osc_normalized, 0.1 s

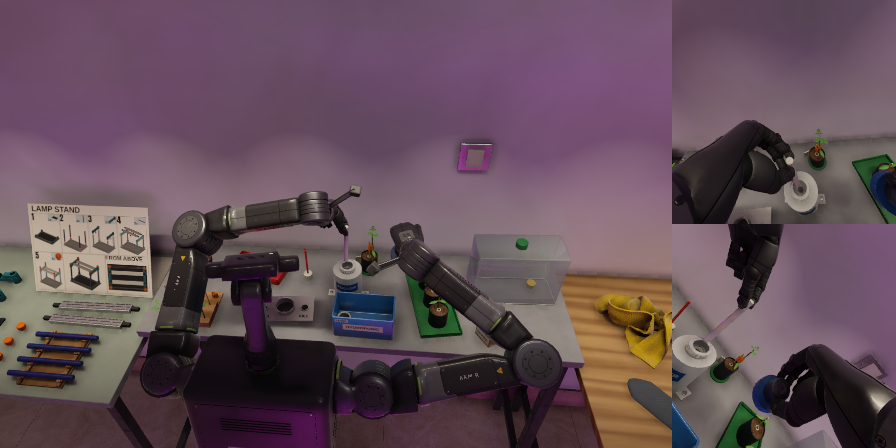R 445 -285 235, 46 -7 -88, 86 29 43, 26, tips 16 25 124, 21 67 126, 4 65 125, -12 60 121, -28 62 109. L 484 -127 264, 14 -36 -92, -94 -34 -1, 2, tips 15 -37 124, 24 -58 126, 6 -51 124, -10 -42 58, -21 -41 53. Base. Camera -471 -245 1089, 76 11 -64, 10 -99 -5

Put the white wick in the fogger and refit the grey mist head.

[0.000, 0.000, 0.000, 0.000, 0.000, 0.000, 0.77, 0.000, 0.000, 0.000, 0.000, 0.000, 0.000, 0.000, 0.000, 0.000, 0.000, 0.000, 0.000, 0.000, 0.000, 0.000, 0.000, 0.005, -0.034, -0.018, 0.007, 0.001, 1.00, 0.000, 0.000, 0.000, 0.000, 0.000, 0.000, 0.000, 0.000, 0.000, 0.000, 0.000, 0.000, 0.000, 0.000, 0.000, 0.000, 0.000, 0.000]
